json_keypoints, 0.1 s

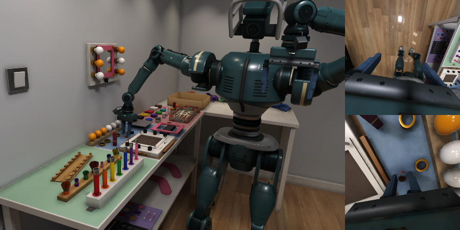R 37 -665 29, 10 1 -100, 0 -100 -1, 29. L 379 173 438, 0 0 -100, 0 -100 0, 110. Base. Camera 1166 226 556, -85 -45 -27, -48 88 5
{"right": {"points": [25.5, -665.4, 148.1, 36.9, -640.2, 28.8, 37.1, -689.2, 28.5]}, "left": {"points": [379.1, 173.0, 558.0, 379.3, 107.9, 438.0, 379.1, 237.9, 438.0]}, "base": [0.0, 0.0, 0.000]}

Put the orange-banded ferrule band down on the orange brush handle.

{"right": {"points": [24.9, -666.0, 148.0, 36.3, -655.4, 28.6, 36.4, -675.4, 28.5]}, "left": {"points": [379.2, 172.9, 558.0, 379.3, 107.8, 438.0, 379.2, 237.8, 438.0]}, "base": [-0.1, 0.0, 0.000]}
